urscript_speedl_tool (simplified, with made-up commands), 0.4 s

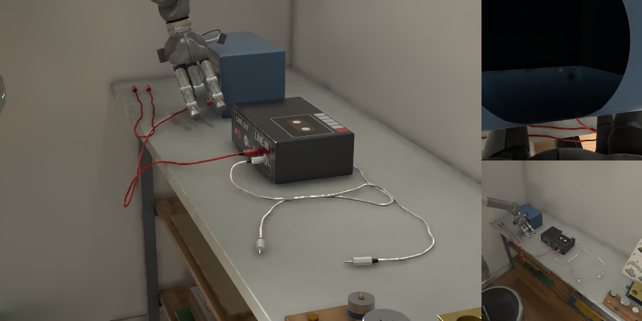R -100 540 1822, 23 97 -6, 22 -11 -97, 5, tips 0 -16 158, 30 117 163, 0 12 160, -30 114 166. Base. Camera 571, 0 35 94, 100 1 0

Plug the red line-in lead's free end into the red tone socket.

speedl(in_tool([0.001, 0.000, -0.004, 0.00, 0.00, 0.00]), a=5)
rq_move(255)
set_thumb([0.000, 0.006, -0.004])
set_index([0.000, -0.018, 0.010])
set_middle([0.000, -0.008, -0.005])
set_ring([0.000, -0.010, 0.005])
set_base([0.000, 0.000, 0.000])
